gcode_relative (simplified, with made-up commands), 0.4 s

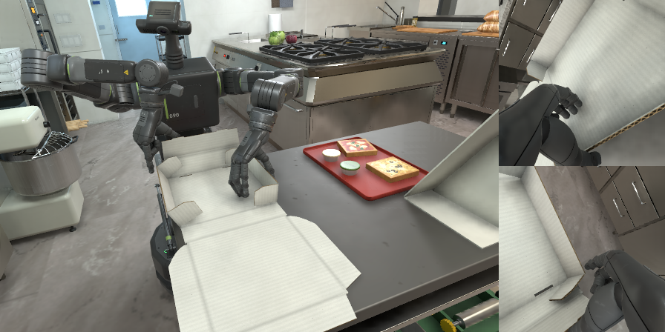R 482 -118 920, -19 34 -92, 46 -79 -39, 69, tips 17 -10 122, 15 106 124, 6 44 74, -10 40 66, -22 39 60. L 676 79 877, 27 22 -94, -8 98 20, 73, tips 15 -4 124, 19 -95 124, 4 -88 125, -12 -87 121, -27 -89 109. Base. Camera 1316 -151 1279, -84 28 -46, 35 94 -6

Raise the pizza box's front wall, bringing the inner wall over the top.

T1 G91 G1 X22.7 Y18.2 Z5.8 A2.8 B-2.4 C6.4 S68.4
T2 G91 G1 X0.4 Y-3.9 Z-1.5 A0.0 B0.0 C0.0 S32.7
T2 M100 (thumb) 0.8 -10.4 -1.9
T2 M100 (index) 0.0 8.2 -0.8
T2 M100 (middle) 0.0 6.2 -1.1
T2 M100 (ring) 0.0 4.6 0.0
T2 M100 (little) 0.0 4.4 -0.1
M100 (base) -0.1 0.0 0.1
